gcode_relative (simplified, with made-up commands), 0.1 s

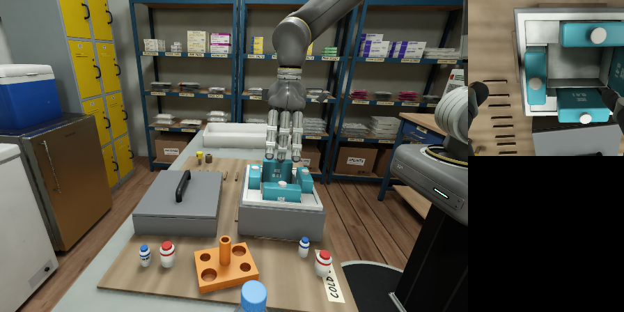R 459 -123 186, 2 5 -100, 20 98 5, 133, tips 0 -80 176, 30 125 157, 0 77 178, -30 125 157. Base. Camera 620 499 418, -4 -92 -39, -100 4 2

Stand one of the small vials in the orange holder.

G91 G1 X-2.0 Y13.9 Z1.1 A-0.2 B-0.3 C-3.9 S114.6
M100 (thumb) 0.0 1.5 -0.3
M100 (middle) 0.0 -3.6 -0.3
